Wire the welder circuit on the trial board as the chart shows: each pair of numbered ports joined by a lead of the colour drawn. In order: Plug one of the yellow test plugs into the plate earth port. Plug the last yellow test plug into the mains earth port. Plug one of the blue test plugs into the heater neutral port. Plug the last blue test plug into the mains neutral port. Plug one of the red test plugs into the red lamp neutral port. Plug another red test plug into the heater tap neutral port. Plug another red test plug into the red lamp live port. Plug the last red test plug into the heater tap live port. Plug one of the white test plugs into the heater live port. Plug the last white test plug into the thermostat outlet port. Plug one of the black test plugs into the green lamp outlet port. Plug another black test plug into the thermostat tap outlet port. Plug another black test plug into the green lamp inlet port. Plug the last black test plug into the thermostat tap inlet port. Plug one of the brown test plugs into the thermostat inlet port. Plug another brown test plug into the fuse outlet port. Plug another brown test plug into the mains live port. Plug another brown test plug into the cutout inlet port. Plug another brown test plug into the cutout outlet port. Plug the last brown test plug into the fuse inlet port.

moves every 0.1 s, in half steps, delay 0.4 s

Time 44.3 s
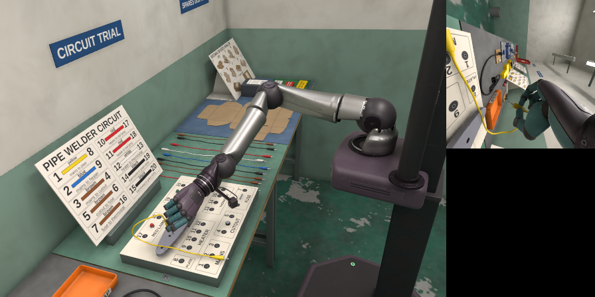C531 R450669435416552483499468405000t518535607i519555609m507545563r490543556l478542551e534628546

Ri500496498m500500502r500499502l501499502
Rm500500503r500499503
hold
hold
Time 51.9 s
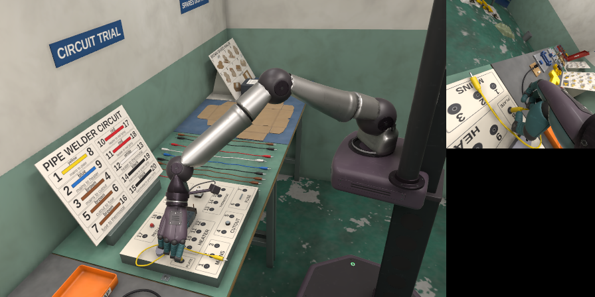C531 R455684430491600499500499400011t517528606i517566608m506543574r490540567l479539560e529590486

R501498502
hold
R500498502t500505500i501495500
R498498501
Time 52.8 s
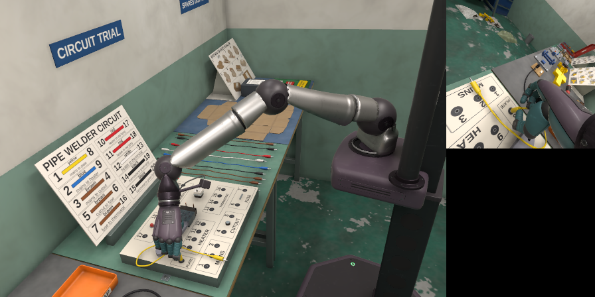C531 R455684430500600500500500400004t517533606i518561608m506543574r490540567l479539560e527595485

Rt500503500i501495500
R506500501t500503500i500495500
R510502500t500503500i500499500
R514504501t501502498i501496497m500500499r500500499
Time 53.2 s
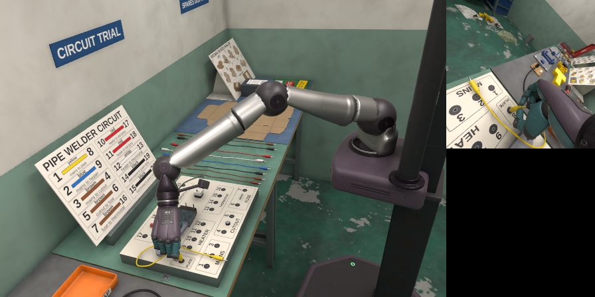C531 R454684430500600500500500400000t517535606i519555608m506543574r490540567l479539560e527596485

R514510503t501508495i502491494m500500497r500500497l500500498
R507512504t502512493i503487492m500500497l501500497
R501514502i502487492m500500497r500500497
R500516500m500500497r500500497l501501498
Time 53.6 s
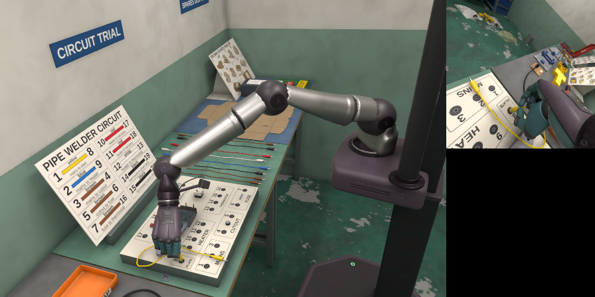C531 R455684430500600499500499400000t517537606i519554608m506543574r490540566l479539560e527595485

R503516497m500500497r500500497l501500498
R507516496m500500497r500500497l500500498
R511516499
R512516503m500500497r500501497l500500498
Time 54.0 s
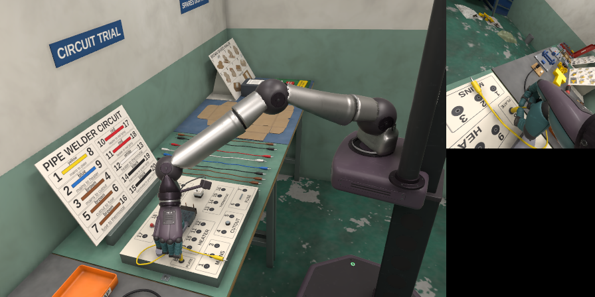C531 R455685430499600499500499400000t518537606i519553608m506544570r490540563l479540556e527595485

R509516506
R506518510m500500497r500501497l500501498
R502516509
R500512506
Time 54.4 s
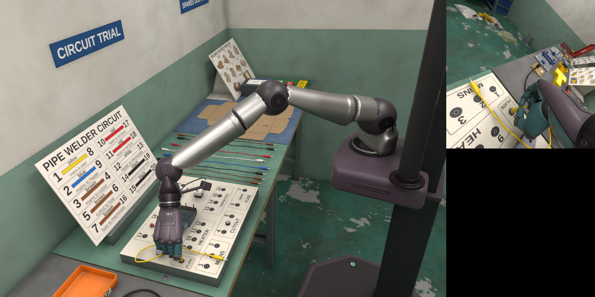C531 R456685430499600499500499400000t518537605i519553608m506544566r490540560l479540554e527595485

R501512502m500501499r500501499l500501499
R504512501
hold
Rr499502499
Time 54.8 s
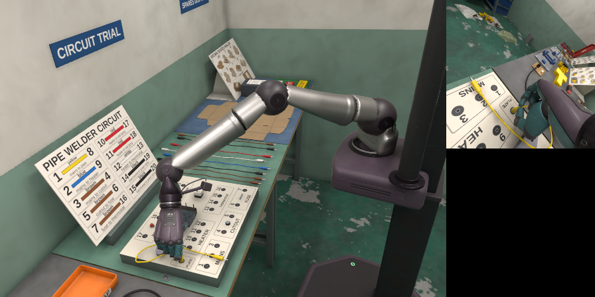C531 R456686430499600499500499400000t518537606i519553608m506544564r490541557l478541552e527596485

hold
hold
R501512502
R500510502
R500510498
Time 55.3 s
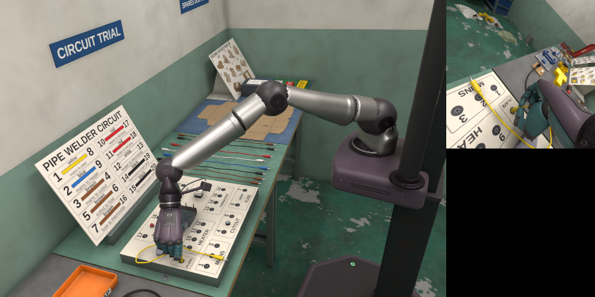C531 R456686430499600499500499400000t518537606i519553608m506545563r490543556l478542551e527596485

R503510497
R509512498
R513512499
R511512505
R510512509
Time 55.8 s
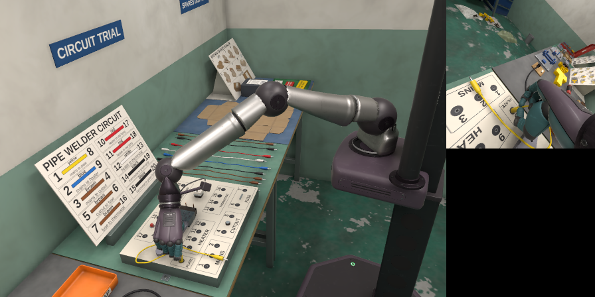C531 R455686430500600499500499400000t518536606i519553608m506545563r489543556l478542551e527596485

R506512510
R502512509
R501512504
R502512500
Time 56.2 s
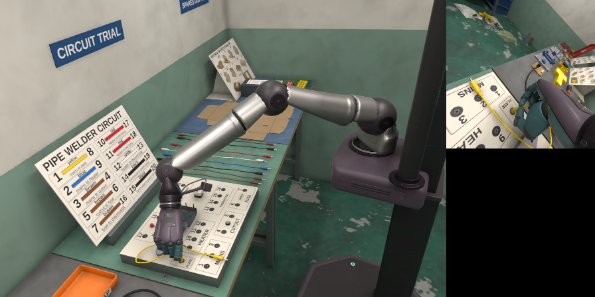C531 R456686430499600499500499400000t518536606i519553608m506545563r489543556l478542551e527595485

hold
hold
hold
R506506501t501511495i502489494m500500501r500500501
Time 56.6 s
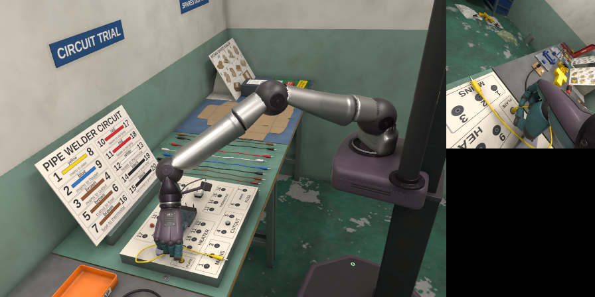C531 R456686430499600499500499400000t518536606i519553608m506545563r489543556l478542551e527596485

R506500501t500504498i500498497m500498503l501498502
Rt500495500i499509499m500499507r500499505l501498506
Rt499492502i498512500r500498505l501498507
R504498501t499490503i498512501m500500505r500499504
R502494500t499495501i499506501m500500504r500500502
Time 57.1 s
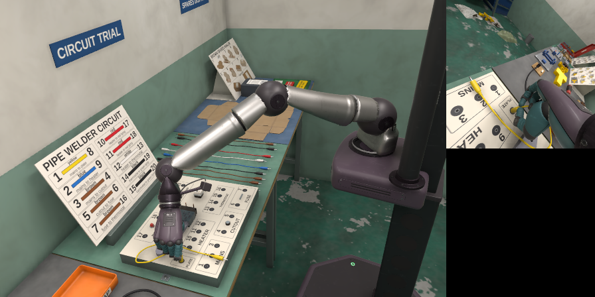C531 R456686430499600499500499400000t518536606i519553608m506545563r490543556l478542551e527596485

R502480500t500499499i500501500m500501507r500500502l500500502
R502462500m500501507r500500502l500500501
R502436500r500500502
R502418500m499500500
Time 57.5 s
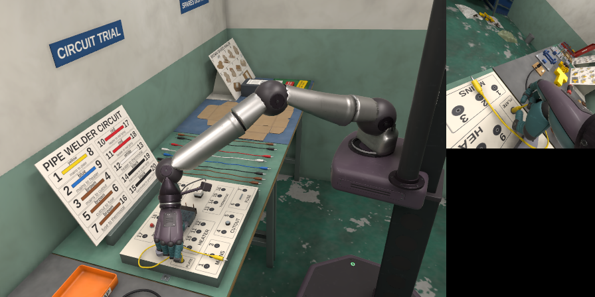C531 R456686430500600500500500400011t517528607i517565608m506543570r490542562l479539558e527595485

R502416500m500500498r500499501
R502430500e515472491
R502456500m500500498r500499501
hold
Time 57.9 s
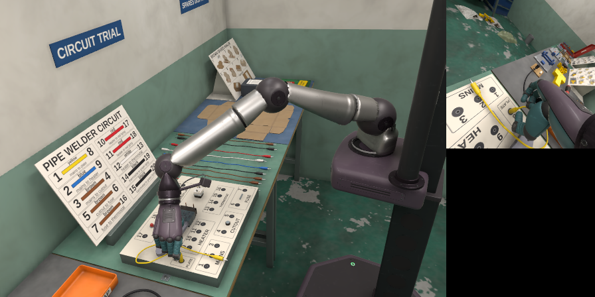C531 R456680430500600500500500400011t517528606i518566608m506544578r490542564l478539560e529591486

hold
hold
hold
R512500503499508496500t500502500i500498500
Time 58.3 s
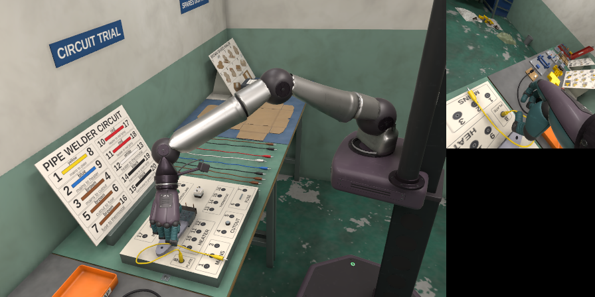C531 R455669430500600499500499400011t517528606i518565608m506544575r490541565l478539560e531587485

R524500504498514491500t500504499i500496499m500500497r500500498l501500498
R542500506497526487500t500501500i500499500m500500499r500500501l501500500
R552498507496532483500i500501500m500500501r500500501
R562500509497538479500t500498501l500500501
R564502508495540478500
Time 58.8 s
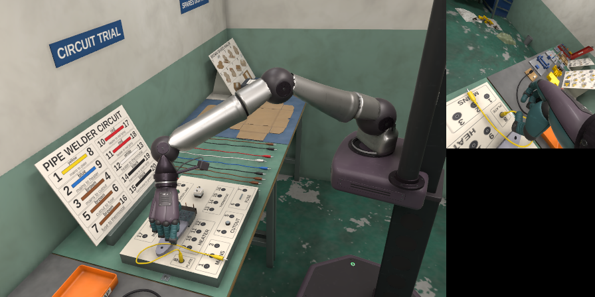C531 R456669430501600499498499400010t517529606i518564608m506544574r490540565l478539559e531585485

R566512508495540478500
R566524508495538478500
R558544508496528483500
R548558506497518489500
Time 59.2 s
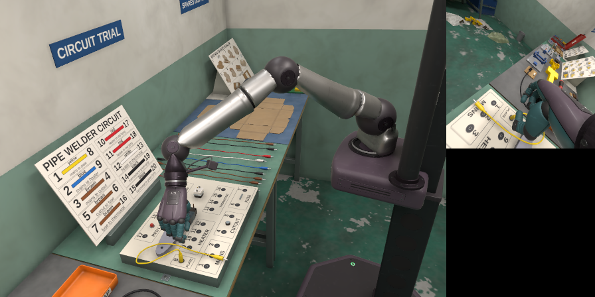C531 R465669431511599496480499402010t517530606i518565608m506544574r490540566l479539560e536576488

R534560504
R522550503500504498500
R512530501
hold
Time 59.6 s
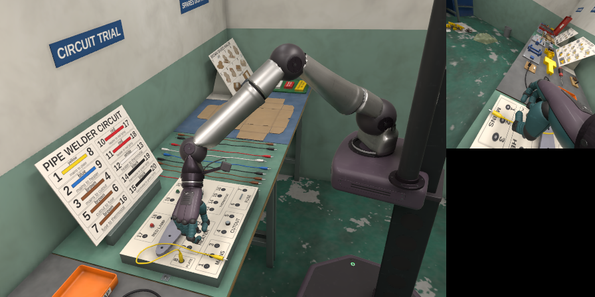C531 R475674432521597490460499408010t517529607i518565608m506544574r490540566l479539560e538572490

hold
hold
hold
R508508500497502497500
